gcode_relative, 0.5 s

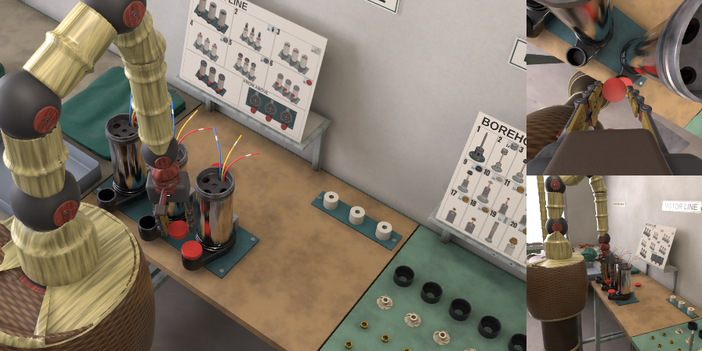R 345 -27 160, 10 -3 -99, 56 -83 8, 50. Base. Camera -482 -851 1594, 56 39 -73, 60 -80 4

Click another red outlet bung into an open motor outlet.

G91 G1 X5.2 Y94.2 Z11.5 A4.7 B-1.5 C-14.5 S39.8
